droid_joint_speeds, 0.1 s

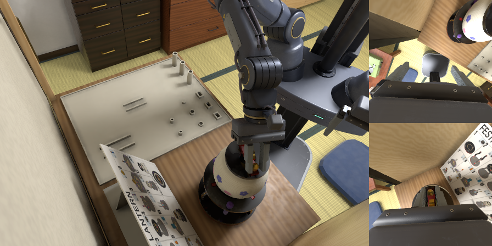R joints 20 47 55 87 -57 46 3, 601 -51 295, 42 40 -82, 69 -72 1, 24. L joints -27 20 -5 95 -17 74 28, 430 117 339, 0 0 -100, 0 -100 0, 110. Torso joints 524. Base. Camera 954 -69 861, -51 -28 -81, -55 83 7

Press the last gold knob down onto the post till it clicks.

[-0.01, -0.04, 0.05, -0.06, 0.07, 0.09, -0.05, 0.73, 0.00, 0.00, 0.00, 0.00, 0.00, 0.00, 0.00, 0.00, 0.000, 0.000, 0.000, 0.00]
